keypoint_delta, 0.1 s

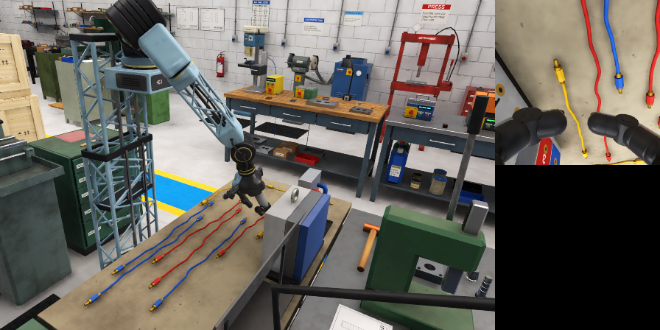R 55 628 1044, 19 95 24, -69 -4 72, 20, tips 0 -23 158, 30 125 157, 0 20 160, -30 125 157. Base. Camera 746, 2 40 92, 100 -5 0

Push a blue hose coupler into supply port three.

R513514474493498519493498505t500500501i500500500m500500500r500500500 B500500500
